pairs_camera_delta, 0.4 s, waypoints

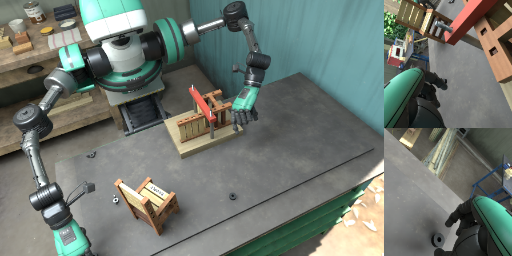R -300 368 777, 9 68 73, 51 60 -62, 24, tips 15 20 124, 15 74 126, 6 44 74, -10 40 66, -21 39 60. L 194 -14 938, 32 82 47, 77 -52 37, 54, tips 15 0 125, 15 -94 126, 6 -44 74, -10 -41 66, -21 -39 59. Base. Camera 843, -9 -67 -74

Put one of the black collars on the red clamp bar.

R: position x=+0 y=+13 z=+11 rotation rx=+0.1 ry=+0.3 rz=+0.4 grip=-5 thumb thumb_x=+0 thumb_y=+4 thumb_z=+0 index index_x=+0 index_y=-5 index_z=+0 middle middle_x=+0 middle_y=+0 middle_z=+0 ring ring_x=+0 ring_y=+0 ring_z=-1 little little_x=+0 little_y=+0 little_z=+0 | L: position x=+0 y=+0 z=+0 grip=+1 index index_x=+0 index_y=+1 index_z=+0 middle middle_x=+0 middle_y=+0 middle_z=+0 ring ring_x=+0 ring_y=+0 ring_z=-1 little little_x=+0 little_y=+0 little_z=+0 | base forward=+0 left=+0 turn_left=+0.0
